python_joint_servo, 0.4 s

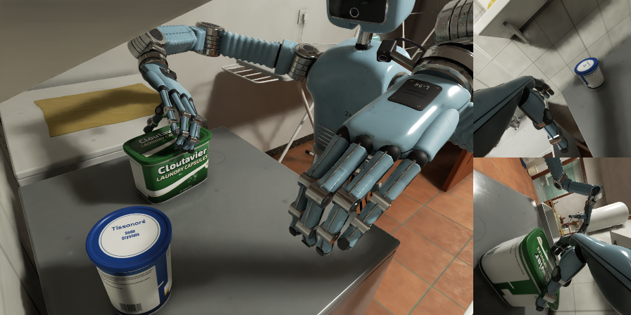R joints 100 69 -71 79 144 -55 -94, 660 -78 125, 52 15 -84, -18 98 7, 108, tips 16 20 126, 25 159 125, 6 159 125, -11 159 121, -28 159 100. L joints 75 79 -15 98 70 -90 29, 630 321 213, 0 0 -100, -100 -1 0, 108, tips 16 -21 126, 24 -156 127, 6 -157 126, -11 -158 122, -28 -157 102. Torso joints 223. Camera 891 444 434, -53 -65 -54, -79 61 4
right.servo_j([1.737, 1.208, -1.233, 1.377, 2.512, -0.965, -1.647])
right.gripper.move(0.108)
right.move_thumb(0.016, 0.020, 0.126)
right.move_index(0.025, 0.159, 0.125)
right.move_middle(0.006, 0.159, 0.125)
right.move_ring(-0.011, 0.159, 0.121)
right.move_little(-0.028, 0.159, 0.100)
left.servo_j([1.308, 1.386, -0.261, 1.704, 1.223, -1.567, 0.510])
left.gripper.move(0.108)
left.move_thumb(0.016, -0.021, 0.126)
left.move_index(0.024, -0.156, 0.127)
left.move_middle(0.006, -0.157, 0.126)
left.move_ring(-0.011, -0.158, 0.122)
left.move_little(-0.028, -0.157, 0.102)
torso.move(0.223)

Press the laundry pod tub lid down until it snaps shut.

right.servo_j([1.783, 1.207, -1.235, 1.357, 2.489, -1.013, -1.601])
right.gripper.move(0.101)
right.move_thumb(0.016, 0.031, 0.129)
right.move_index(0.025, 0.147, 0.127)
right.move_middle(0.006, 0.147, 0.127)
right.move_ring(-0.011, 0.147, 0.123)
right.move_little(-0.028, 0.149, 0.106)
left.move_index(0.024, -0.157, 0.127)
left.move_middle(0.006, -0.157, 0.127)
left.move_little(-0.028, -0.157, 0.101)
